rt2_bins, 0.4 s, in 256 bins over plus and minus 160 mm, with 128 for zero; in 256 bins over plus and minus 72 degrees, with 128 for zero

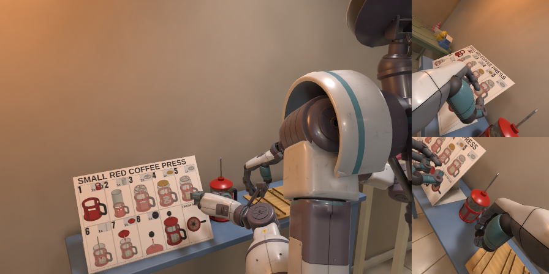R 565 124 122, 0 0 -100, 77 64 0, 18, tips 21 37 153, 34 75 155, 8 77 154. L 504 331 167, 98 -1 -20, -4 -99 -15, 9, tips 24 -37 133, 26 -79 135, 9 -54 93. Base. Camera -525 583 699, 93 -23 -29, -25 -97 -3

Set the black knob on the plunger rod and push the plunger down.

0 141 147 191 128 128 154 247 129 132 127 128 126 128 128 127 127 128 128 128 128 128 128 235 128 128 128 128 128 128 128 128 128 128 128 128
